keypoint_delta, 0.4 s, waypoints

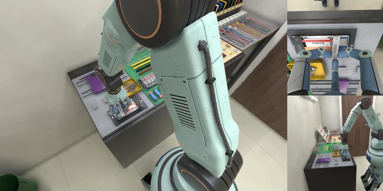R -120 605 349, 0 100 0, -100 0 -7, 18, tips 0 -17 132, 15 9 133, -15 9 132. Camera 643, 0 82 57, 100 0 0

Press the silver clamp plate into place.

R506500490486500500515500501t500507501i492495500m507496501
